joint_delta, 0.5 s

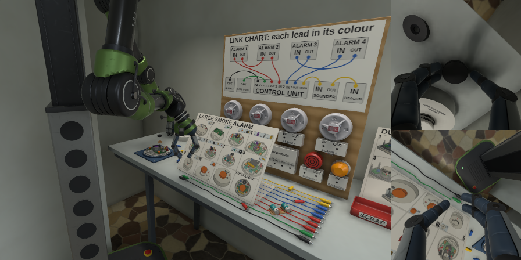R joints -48 -28 115 -39 -82 -99, 268 -114 136, -4 -3 -100, -87 50 2, 21, tips 0 -20 145, 12 18 147, -12 18 146. L joints 42 26 34 -14 -22 -161, 479 591 17, -1 -1 -100, 64 77 -1, 55, tips 0 36 145, 12 -35 147, -12 -35 146. Torso joints 823. Base. Camera -72 -860 474, 44 85 -27, 89 -46 1

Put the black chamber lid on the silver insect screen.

R500500500500500500501t500500501i500500500m500500500 L500502496501500500475t500491499i500509499m500509500 B500500500
